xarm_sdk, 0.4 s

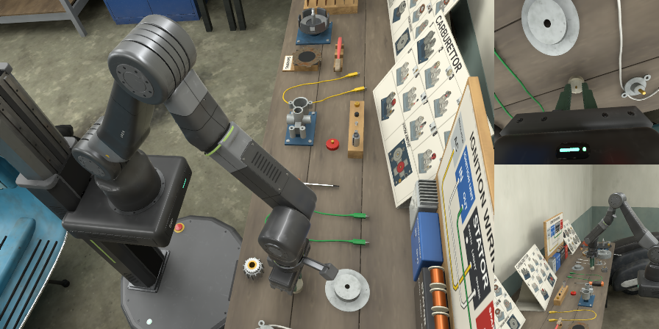R 520 -198 858, 0 0 -100, -25 -97 0, 20. Base. Camera 635 -521 1732, -25 57 -78, 97 19 -18
arm.set_servo_cartesian([520.4, -197.9, 857.9, -179.8, 0.1, -14.4])
arm.set_gripper_position(158)
base.move(0.0, 0.0, 0.0)

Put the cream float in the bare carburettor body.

arm.set_servo_cartesian([519.8, -197.3, 854.1, -179.8, 0.0, -14.4])
arm.set_gripper_position(3)
base.move(0.0, 0.1, 0.0)
